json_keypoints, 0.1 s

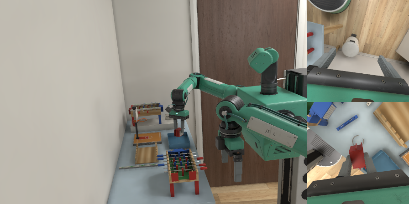R 464 -249 938, 6 6 -100, 78 -63 1, 31. L 396 435 1072, 0 0 -100, 0 100 0, 110. Base. Camera 665 1196 1550, -4 -96 -28, -99 7 -9
{"right": {"points": [456.8, -256.1, 1057.3, 443.8, -233.2, 937.4, 483.9, -265.4, 938.0]}, "left": {"points": [396.1, 435.3, 1191.6, 395.7, 500.3, 1071.5, 395.8, 370.3, 1071.6]}, "base": [0.0, 0.0, 0.000]}

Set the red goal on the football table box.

{"right": {"points": [461.1, -197.3, 1069.3, 455.0, -173.1, 949.7, 486.4, -207.3, 950.2]}, "left": {"points": [395.6, 435.2, 1191.8, 395.4, 500.1, 1071.7, 395.5, 370.1, 1071.8]}}
